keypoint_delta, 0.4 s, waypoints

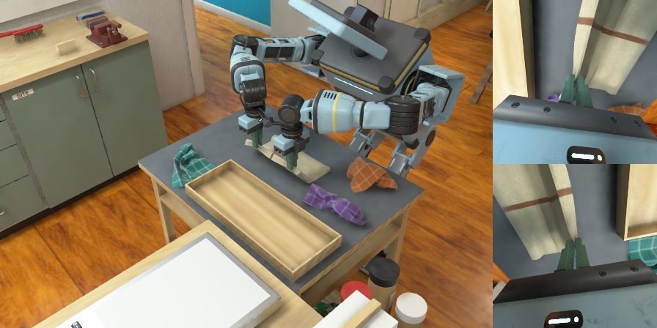R -19 968 1347, 1 100 1, -76 1 -65, 6. L 91 968 1221, 0 100 0, 77 0 64, 6. Base. Camera 1890, -4 62 79, 100 6 0

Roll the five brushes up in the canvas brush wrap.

R513478512498501496504501502 L513478510502500502502501502 B500499500
